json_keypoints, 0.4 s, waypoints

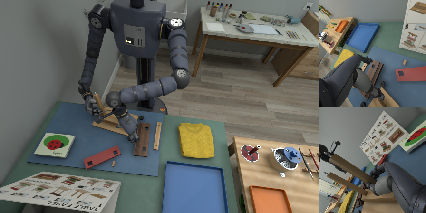R 457 -120 125, 11 99 -2, 99 -11 -3, 14, tips 20 34 124, 23 63 125, 5 63 126, -10 43 56, -22 42 51. L 601 97 177, -6 -20 -98, -41 -89 21, 96, tips 15 12 123, 23 -106 124, 6 -106 125, -10 -40 66, -21 -39 59. Base. Camera 942 306 922, -60 -9 -80, -22 97 6
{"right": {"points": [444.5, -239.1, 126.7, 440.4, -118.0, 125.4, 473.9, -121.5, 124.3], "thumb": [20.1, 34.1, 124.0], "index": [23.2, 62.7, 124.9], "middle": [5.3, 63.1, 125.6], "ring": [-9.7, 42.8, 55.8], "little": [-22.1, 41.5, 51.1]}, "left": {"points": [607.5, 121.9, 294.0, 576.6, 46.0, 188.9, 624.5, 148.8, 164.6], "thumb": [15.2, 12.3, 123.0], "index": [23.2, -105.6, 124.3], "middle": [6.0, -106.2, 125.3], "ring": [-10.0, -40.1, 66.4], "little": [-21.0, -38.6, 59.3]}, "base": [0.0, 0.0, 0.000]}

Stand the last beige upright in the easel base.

{"right": {"points": [444.9, -239.5, 120.6, 446.5, -119.1, 118.7, 466.4, -121.0, 118.0], "thumb": [18.5, 70.1, 106.0], "index": [20.5, 45.2, 117.7], "middle": [5.7, 43.7, 116.3], "ring": [-9.8, 42.9, 55.7], "little": [-21.4, 40.6, 51.9]}, "left": {"points": [570.4, 160.8, 201.6, 573.3, 97.1, 84.5, 564.3, 212.7, 78.9], "thumb": [15.1, 12.0, 123.1], "index": [22.6, -105.7, 124.2], "middle": [5.5, -106.2, 125.3], "ring": [-10.1, -40.5, 66.1], "little": [-20.7, -38.6, 59.3]}, "base": [-0.1, 0.0, 0.000]}
